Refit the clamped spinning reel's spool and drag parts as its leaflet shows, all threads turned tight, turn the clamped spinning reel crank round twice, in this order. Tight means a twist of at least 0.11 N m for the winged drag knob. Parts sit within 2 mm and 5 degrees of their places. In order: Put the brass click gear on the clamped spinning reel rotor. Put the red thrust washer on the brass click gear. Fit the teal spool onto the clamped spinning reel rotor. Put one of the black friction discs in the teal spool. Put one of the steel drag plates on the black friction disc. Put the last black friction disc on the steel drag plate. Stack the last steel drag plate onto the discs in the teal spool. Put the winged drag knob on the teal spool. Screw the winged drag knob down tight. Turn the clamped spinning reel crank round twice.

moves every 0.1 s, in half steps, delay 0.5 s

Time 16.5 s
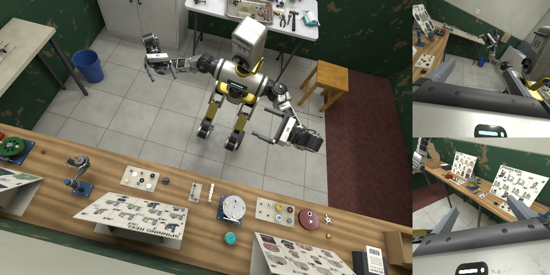C563 R474705425541526412417470453110e460759497 L576680360415515550547481586110e649730365

hold
R500496500 L500496500
R500484500e500484500 L500484500e500484500
R500468500e500468500 L500468500e500468500
R500454500e499454502 L500454500e498456499
R500448500e496448502 L500448500e497450498
R500450500e497450501 L500450500e498452499
R500456500e500456500 L500456500e500456500
R500458500e500458500 L500458500e500458500
R500462500e501462498 L500462500e500460500
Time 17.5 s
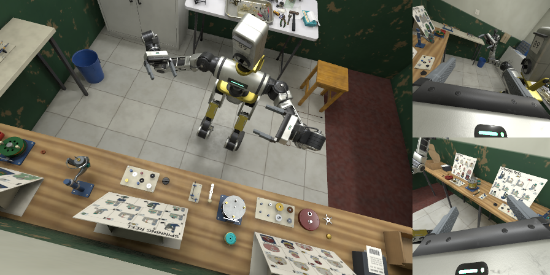C563 R474699425541526412417470453110e460752497 L576674360415515550547481586110e649724364

R500460500e500460500 L500458500e500460500
R500460500e500460500 L500460500e500460500
R500466500e503468499 L500468500e503466502
R500480500e507482497 L500482500e506478501
hold
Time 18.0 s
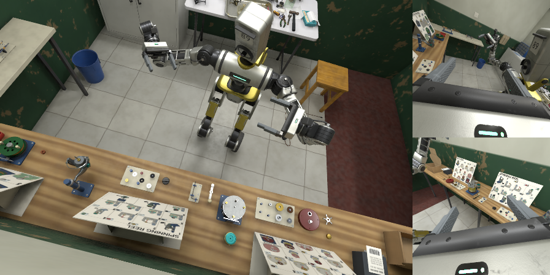C563 R474686425541526412417470453110e460740497 L576661360415516550547481586110e649712364

hold
hold
hold
hold
R500500500 B503500503
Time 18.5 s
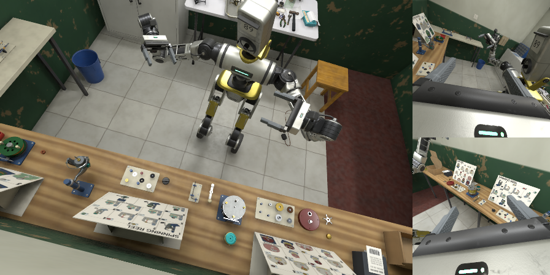C563 R474680425541526412417470453110e461733497 L576654360415516550547481586110e649705365

B512500512
B525501524
B537501536
R500502493 L501502494 B548502547
B556503555
B561503560
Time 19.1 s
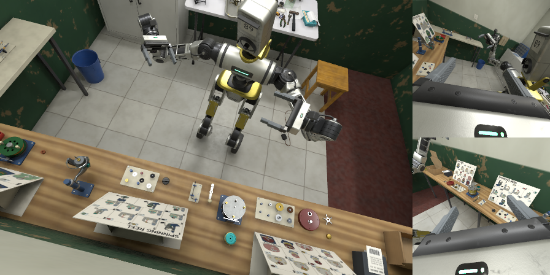C563 R474680424541526413417470452110e459733494 L576654359414516549547481587110e650705364

B564503563
B563504563
B560504560
B554503553
R501498503 B546502545
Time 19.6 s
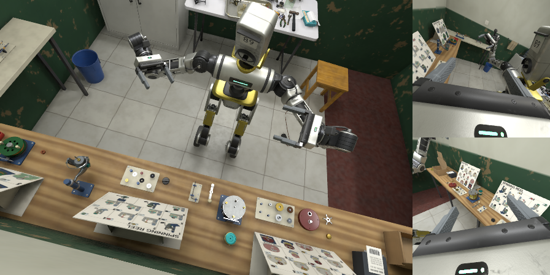C563 R475680385555526420426470440110e449733447 L586654337408516535532481593110e659705353

B535501535
B522501523
B509500510
R499498506 L497498505
hold
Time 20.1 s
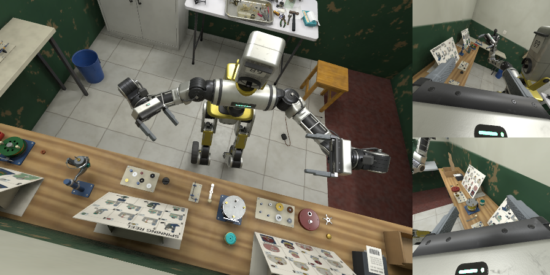C563 R487680333571526434441470425110e447733390 L606655310402515514511481598110e673705342

hold
hold
hold
hold
R488518500503508499460
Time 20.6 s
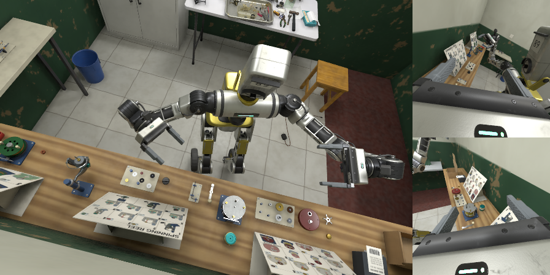C563 R492680321574526438445470422110e448733380 L611654305402515509506481598110e676705341

R478536498504516498460
R464556497508526495460
R455570496510532495460
R453576496510534495500
R451578495510534495500
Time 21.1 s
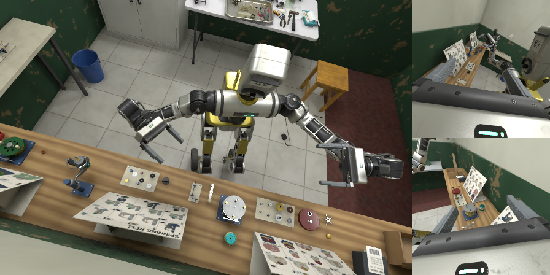C563 R491681321573526437444471423099e449735380 L611655305402515509506481598110e676705341

R450578497512536496500
R449578499512536496500
R449578499510536495500
R449580499511536493500
R449580499511536493500
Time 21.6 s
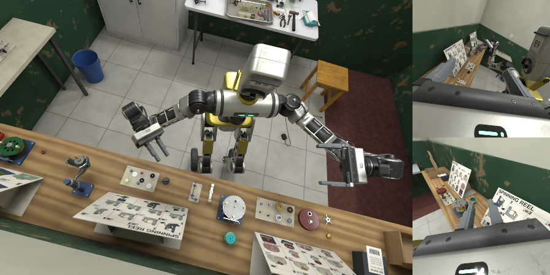C563 R479699320554529421423480440030e459751386 L611654305402515509506481598110e676705341

R449578499512536496500
R450578501512536496500
R450580501510534495500
R450580501510534495500
R450580501510536495500
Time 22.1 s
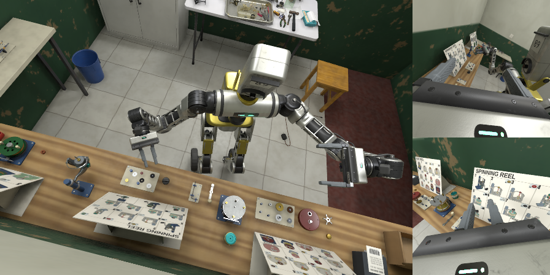C563 R466720319528535410406490467030e473764396 L611654305402515509506481598110e676705341

R448580503510536495500e551518509
R448580503511536493500
R451578502511536493500
R450578504510536495500
R449580506512536496500
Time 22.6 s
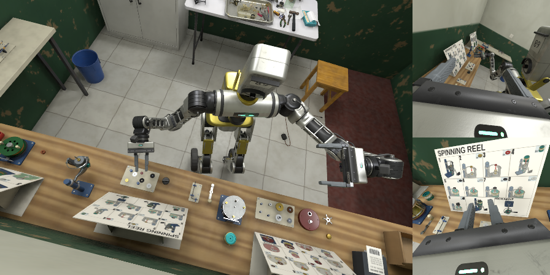C563 R452742319500543410400496498030e487771404 L611654305402516509506481598110e676705341

R452580505510536495500
R454576506510536495500e536510473
R457572504510532495500e531508470
R464564497507524497500e519506474
R475556491504514498500e512504481
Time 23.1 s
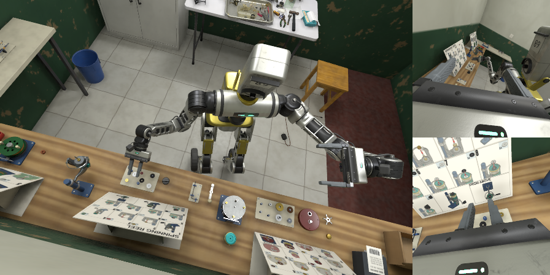C563 R438763320474553419405500530030e498774403 L611654305402515509506481598110e676705341

R486540491503506499500e507502488
R493526496
R498514499
hold
hold
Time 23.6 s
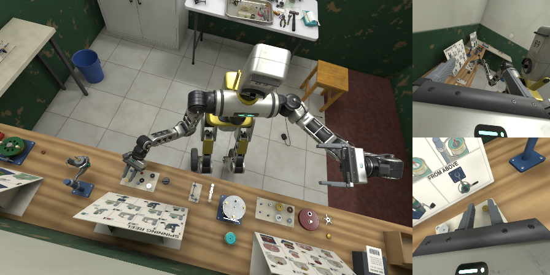C563 R428782320458559432415500553030e505776397 L611655305402515508505481598110e676705341

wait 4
R497500501
R496500502500500500482
R496500502
hold
hold
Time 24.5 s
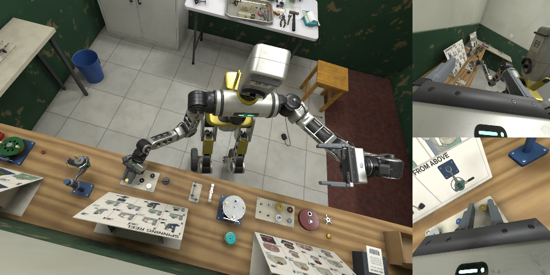C563 R427785319457560432415500553030e506776397 L611654305402515509506481598110e676705341

R500498500
R500488500
R500480500
R500474500
R500476500
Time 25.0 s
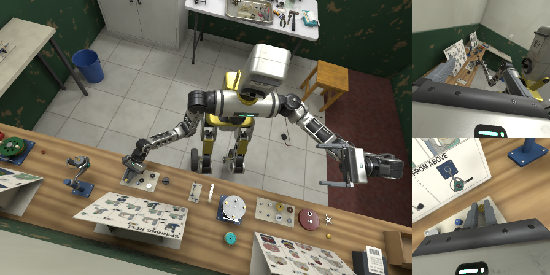C563 R426785320457560432415500553015e505776397 L611654305402515509506481598110e676705341

R500484500
hold
hold
hold
R489484510500504500500
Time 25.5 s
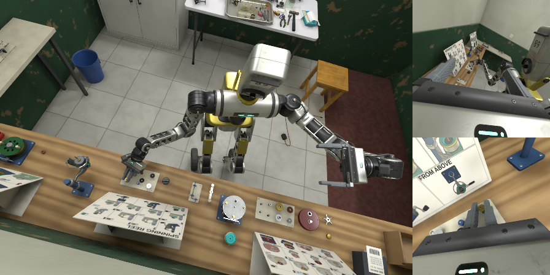C563 R427780320457560432415500553015e503776396 L611654305402515509506481598110e676705341

R477466518500506500500
R463446529500510500500
R454432535500512500500
R451424540500514500500e447486486
R447424542500514500500e444482484
R447422542500516500500
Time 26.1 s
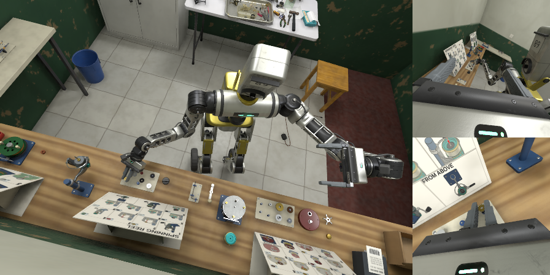C563 R425777321456560433416500555015e501775396 L611654305402515509506481598110e676705341

R447422542500516500500
R444424540500514500500
R438426534500512500500e422456512
R435434525500512500500e422452515
R436444516500510500500e435454502
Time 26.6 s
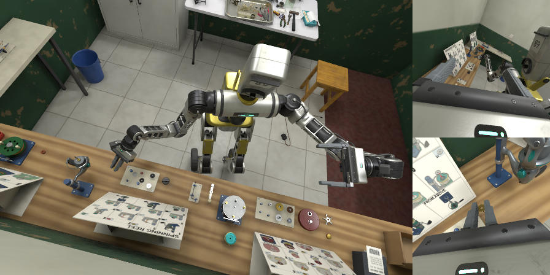C563 R412759331448560439423500564015e487771393 L611654305402515509506481598110e676705341

R442458506500506500500e451460491
R451468502500504500500
R465480499
R478488498
R489496498
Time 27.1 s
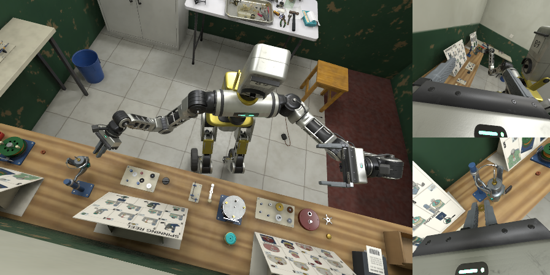C563 R396739340442560445432500573015e467760394 L611654305402515508506481598110e676705341

hold
R500500500
hold
hold
hold
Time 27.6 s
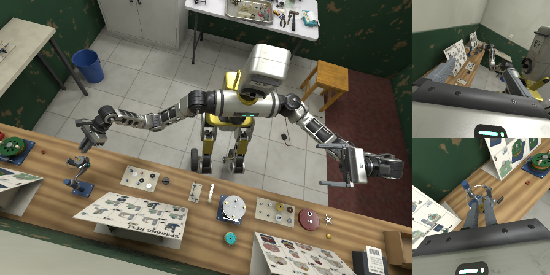C563 R386733340441560447433501575015e461754392 L611654305402515509506481598110e676705341

hold
R486500489
R470502476
R463506469e481480500
R468512473e482480510
R478514482e489488510
R488512490
R496510495
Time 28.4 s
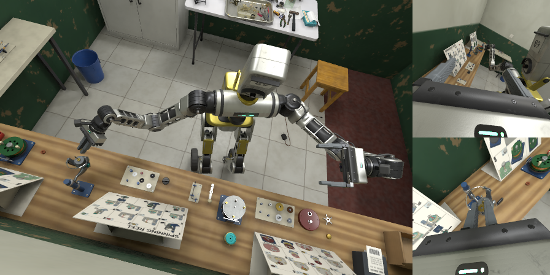C563 R384733338440560447433501575015e460752391 L611654305402515509506481598110e676705341

hold
hold
hold
hold
R499500502
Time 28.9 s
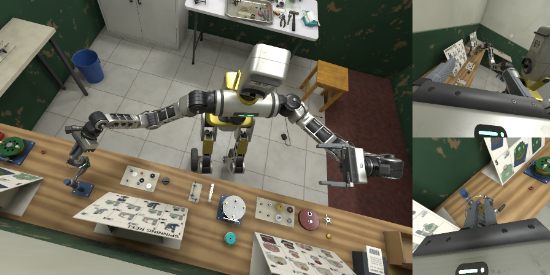C563 R378736333440560447433500575015e457750392 L611654305402515509506481598110e676705341

hold
R501500503
hold
R500500500
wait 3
R500502500
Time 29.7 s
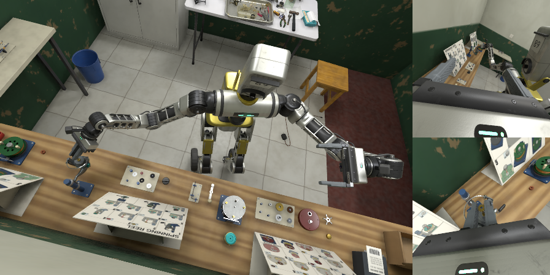C563 R378736333440560447434500575015e457750392 L611654305402515509506481598110e676705341

hold
R500504500
R500506500
R500508500
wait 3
R500510500
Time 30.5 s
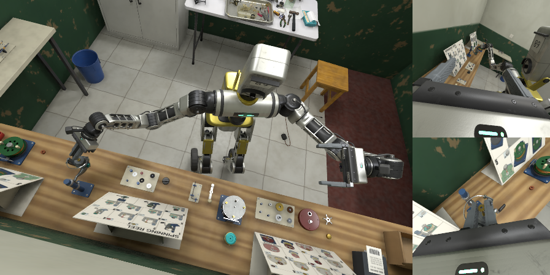C563 R378737333440560447434501575015e458750393 L611654305402515509506481598110e676705341

R500518500
R498524499
R500522500
R500520500
R498512499
R500506500
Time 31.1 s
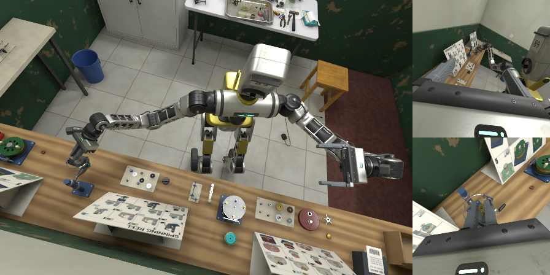C563 R378739333440560447434500575015e459751393 L611654305402515509506481598110e676705341

R500504500
hold
hold
R500500500500500500509
hold
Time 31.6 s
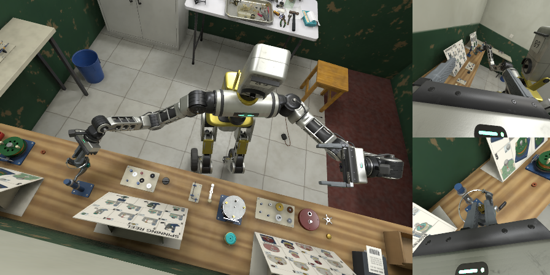C563 R378743333440560447433500575015e460753393 L611654305402515509506481598110e676705341

hold
hold
hold
hold
R511482509
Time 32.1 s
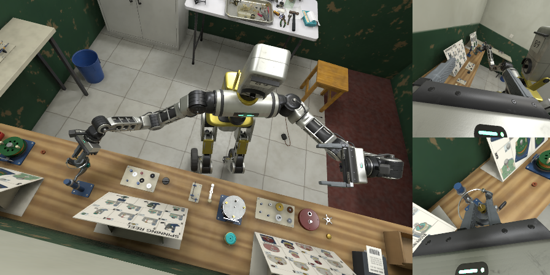C563 R378744333440560447433500575024e460753394 L611654305402515509506481598110e676705341

R526468519500500500505
R552472526
R578488530
R592508527501498498500
R595528522503494499500e562548522
R593546509503490499500
R592556496501488498500
R588564487501486498500
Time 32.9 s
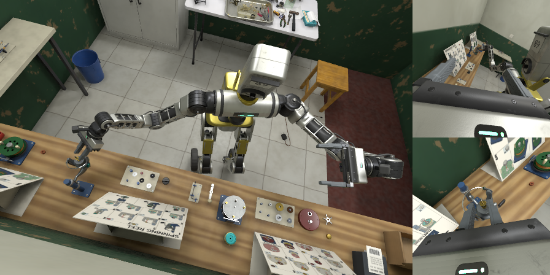C563 R386739337440560447434500575029e464757397 L611654305402515509506481598110e676705341

R584568482501484498500
R582570478500482500500
R580570477500482500500
R580570477501484498500
R582568478499484497500
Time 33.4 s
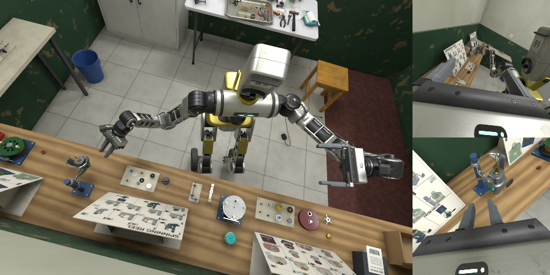C563 R411749341444561443428500570029e483768404 L611654305402516509506481598110e676705341

R578564481499484497500e582504521
R568562482500486500500e571500519
R543556480500490500500e538496522
R519550481500494500500e507492523
R504538486e496494514
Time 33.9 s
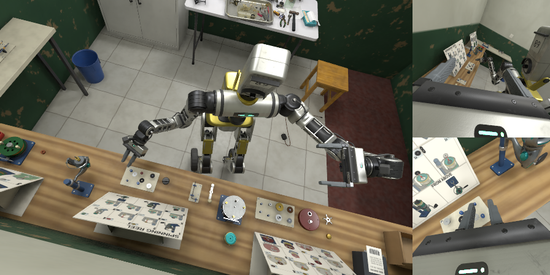C563 R433767335454561436419500558029e505774412 L611654305402516509506481598110e676705341

R499526494
R498512499
hold
hold
hold
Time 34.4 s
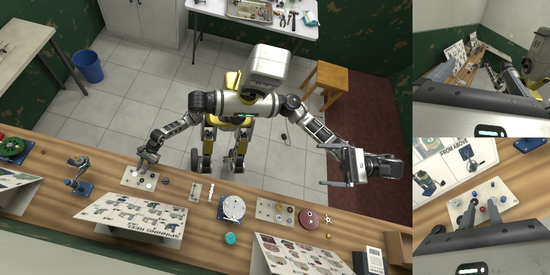C563 R445782330460561432414500550029e514773417 L611654305402516509506481598110e676705341

hold
hold
hold
R500500500500500500484
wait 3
R500494500
R500484500
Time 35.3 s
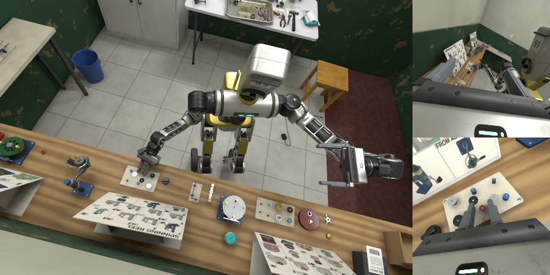C563 R445784330460561432414500550014e514773417 L611654305402515509506481598110e676705341

R500476500
R500474500
R500480500
R500490500
hold
hold
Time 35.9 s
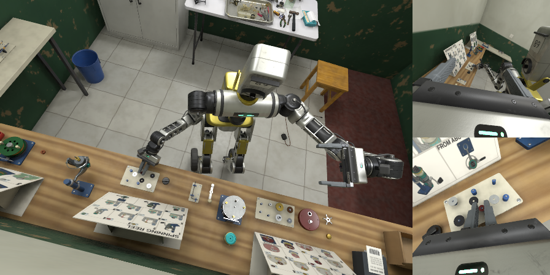C563 R445782330460561432414500550014e513773417 L611654305402515509506481598110e676705341

hold
R481484500500502500500
R461466502500506500500
R441448503501510498500
R427436506501512498500
R419428506500512500500
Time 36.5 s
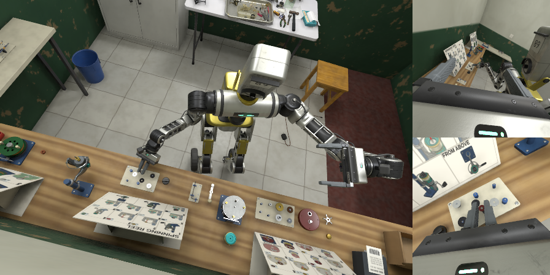C563 R445779330460561432414500550014e512773416 L611654305402515509506481598110e676705341

R416426506500512500500
R416426506500514500500
R418426507500514500500
R418426507501514503500
R416428506501514503500
